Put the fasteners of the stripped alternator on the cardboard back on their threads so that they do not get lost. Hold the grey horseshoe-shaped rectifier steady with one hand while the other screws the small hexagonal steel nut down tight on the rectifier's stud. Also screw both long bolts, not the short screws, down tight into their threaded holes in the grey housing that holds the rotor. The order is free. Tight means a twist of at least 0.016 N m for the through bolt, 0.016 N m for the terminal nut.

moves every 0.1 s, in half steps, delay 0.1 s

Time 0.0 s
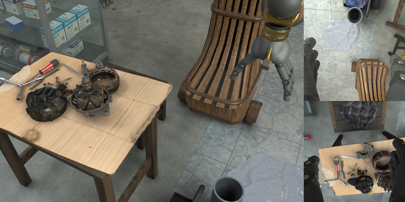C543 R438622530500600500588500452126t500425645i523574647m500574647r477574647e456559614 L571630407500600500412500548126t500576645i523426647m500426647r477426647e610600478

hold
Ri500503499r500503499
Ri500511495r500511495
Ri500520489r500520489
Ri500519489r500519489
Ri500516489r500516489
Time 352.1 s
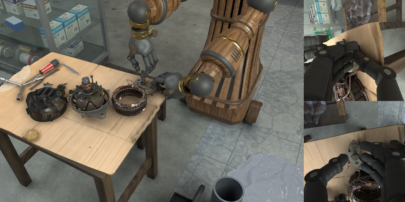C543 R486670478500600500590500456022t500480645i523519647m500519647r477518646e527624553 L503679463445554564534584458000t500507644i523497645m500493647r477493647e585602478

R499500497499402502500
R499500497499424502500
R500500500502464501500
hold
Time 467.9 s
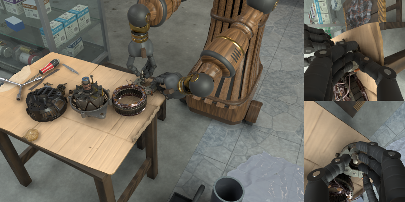C543 R486673478500600500597500526012t500485645i523511647m500515647r477512646e527624553 L503679463445554564534584458000t500507644i523496646m500493647r477492648e585602478

Rt500504500i500495500r500496500
Rt500499500i500495500r500496500
Rr500496500
Rt500501499i500499499r500501500
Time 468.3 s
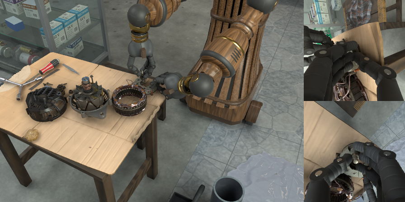C543 R486673478500600500597500526010t500487645i523506647m500516646r477508646e527624553 L503679463445554564534584458000t500507644i523496646m500493647r477492648e585602478

Rt500505499i500499499m500498500r500500499
Rt500509497i500498498m500496499r500499499
Rt500509497i500497499r500497499
R500500500500518500500m500495498
R500500500500558500500m500494498
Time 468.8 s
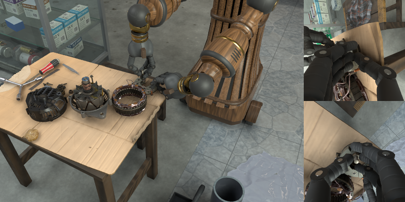C543 R486673478500600500597500526008t500490644i523503645m500516647r477506645e527624553 L503679463445554564534584458000t500507644i523496646m500493647r477492648e585602478

R501500503500588500500m500493498
R502500501500596500500i500499500r500499500
R502500501500598500500
R502498501500598500500
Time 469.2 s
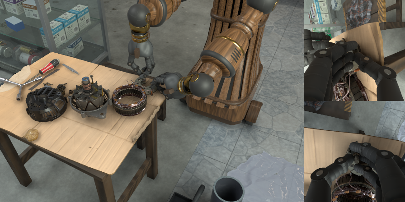C543 R486673478500600500595500469008t500490644i523501645m500516647r477504645e527624553 L503679463445554564534584458000t500507644i523496646m500493647r477492647e585602478

R502500501500598500500
R501500498498600499500m500492498
R501500498498600499500
R501500498500598500500
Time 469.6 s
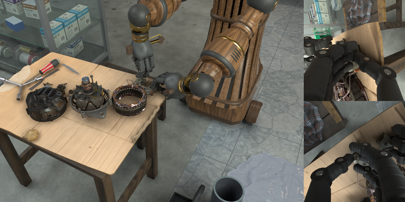C543 R486673479500600500548500412008t500490644i523501645m500516647r477504645e527624554 L503679463445554564534584458000t500507644i523496646m500493647r477493647e586602478

R503500499500598500500
R501500498500598500500
R501500498500598500500
R501500498500598500500
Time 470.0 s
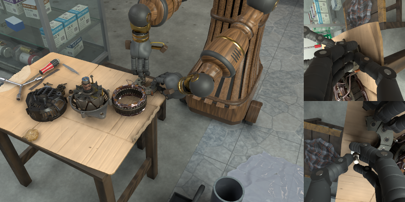C543 R487673479500600500474500403008t500490644i523501645m500515647r477504645e527624553 L503679463445554564534584458000t500507644i523496646m500493647r477493647e586602478

R501500498500598500500
R499500497500598500500
R498500499500598500500
R498500499500598500500
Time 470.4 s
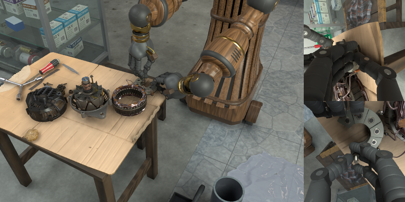C543 R487673478500600500415500447008t500490644i523501645m500515647r477504645e528624553 L503679463445554564534584458000t500507644i523496646m500493647r477493647e586602478

R498500499500600500500
R500500500499600502500
R500500500499598502500
R498500499500598500500
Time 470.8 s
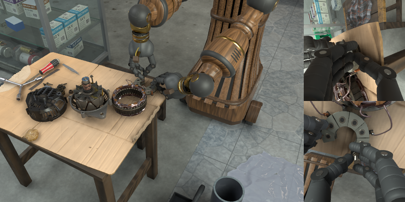C543 R487673478500600500402500521008t500490644i523501645m500516647r477504645e528624553 L503679463445554564534584458000t500507644i523496646m500493647r477492647e586602478

R498500499500598500500
R498500499500598500500
R500500500500598500500
R499500502500598500500
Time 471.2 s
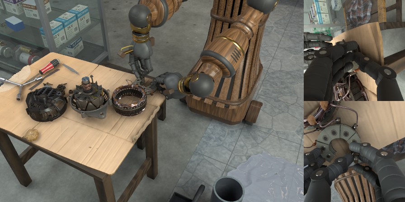C543 R487673478500600500443500582008t500490644i523501645m500515647r477504645e528624552 L503679463445554564534584458000t500507644i523496646m500493647r477492648e585602478

R499500502498598499500
R497500501498596499500
R497500501500564500500
R500500500500524500500
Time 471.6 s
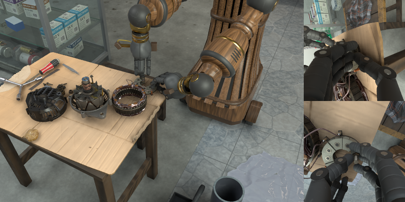C543 R486673478500600499515501599008t500490644i523501645m500515647r477504645e527624553 L503679464445554564534584458000t500507644i523496646m500493647r477492648e585602478

hold
R500500500500500500500
Rt500506498m500493497
Rt500502499m500497499
Rt500499500m500501500
Rt500498500i500502500m500502500r500502500
Rt500497500i500504500m500503500r500504500
